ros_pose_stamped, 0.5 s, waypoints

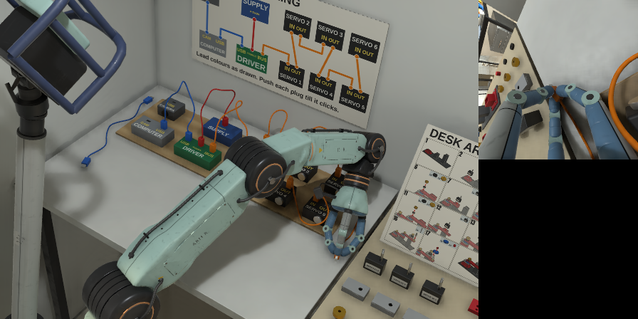R 435 -261 11, -70 -19 -69, 67 19 -72, 10, tips 0 -17 146, 11 -1 145, -11 -1 145. Base. Camera -607 -607 1152, 66 40 -64, 56 -83 5
pose: {position: {x: 0.4352, y: -0.2606, z: 0.0107}, orientation: {x: -0.555, y: -0.734, z: 0.310, w: 0.239}}
gripper: {position: 0.0099}
thumb: {thumb_x: 0.0000, thumb_y: -0.0168, thumb_z: 0.1461}
index: {index_x: 0.0106, index_y: -0.0011, index_z: 0.1450}
middle: {middle_x: -0.0113, middle_y: -0.0011, middle_z: 0.1447}
base: {forward: 0.0000, left: 0.0000, turn_left: 0.000}

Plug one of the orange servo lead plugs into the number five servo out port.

pose: {position: {x: 0.4331, y: -0.2614, z: 0.0051}, orientation: {x: -0.555, y: -0.736, z: 0.306, w: 0.238}}
gripper: {position: 0.0200}
thumb: {thumb_x: 0.0000, thumb_y: -0.0225, thumb_z: 0.1454}
index: {index_x: -0.0154, index_y: -0.0064, index_z: 0.1292}
middle: {middle_x: 0.0137, middle_y: -0.0054, middle_z: 0.1294}
